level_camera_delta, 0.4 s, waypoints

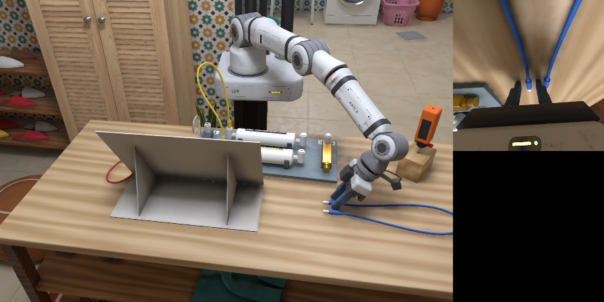R 287 780 828, -47 88 9, -19 0 -98, 30. Base. Camera 1597, -2 58 81, 100 3 0

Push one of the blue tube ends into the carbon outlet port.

R500502499500500500470 B500500500
